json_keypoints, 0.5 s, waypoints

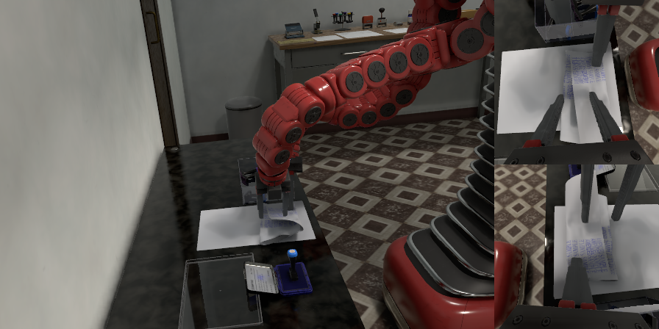R 585 0 496, 10 57 -82, 98 -18 0, 0. L 639 84 528, 1 -40 -92, -100 1 -1, 50. Camera 726 1094 1075, -3 -93 -37, -99 7 -9
{"right": {"points": [572.3, -68.3, 594.3, 574.8, 1.6, 496.3, 594.5, -2.0, 496.3]}, "left": {"points": [638.0, 132.1, 638.2, 603.8, 84.2, 527.9, 674.0, 83.7, 528.7]}}

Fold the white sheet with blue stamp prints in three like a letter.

{"right": {"points": [571.9, -67.9, 591.8, 574.1, 1.6, 493.5, 593.8, -2.0, 493.4]}, "left": {"points": [635.8, 167.7, 645.8, 601.1, 119.8, 535.7, 671.2, 119.3, 536.1]}}
